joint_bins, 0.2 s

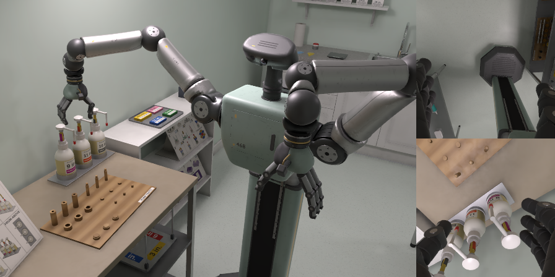R joints 7 130 -34 78 -71 44 92, 293 -734 320, 4 -2 -100, 94 -35 4, 88, tips 0 -53 145, 23 52 147, 0 53 147, -23 53 147. L joints 163 34 -133 113 -78 54 -119, 425 233 420, 0 0 -100, 0 -100 0, 126, tips 0 76 145, 23 -74 147, 0 -74 147, -23 -74 147. Torso joints 713. Base. Camera 1174 481 940, -75 -49 -44, -56 82 5

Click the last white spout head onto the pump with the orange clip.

128 128 140 140 125 122 142 182 128 128 128 128 128 128 128 128 128 128 128 128 128 128 128 128 128 128 128 255 128 128 128 128 128 128 128 128 128 128 128 128 128 128 128 128
